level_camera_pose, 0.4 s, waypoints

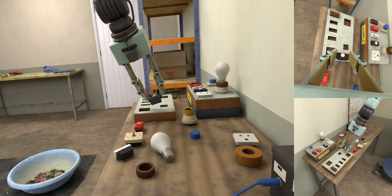R 6 175 794, 30 89 35, 95 -27 -12, 52. Base. Camera 294, -2 25 97, 100 9 0
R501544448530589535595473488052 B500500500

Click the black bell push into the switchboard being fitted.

R496543460517576563599487490043
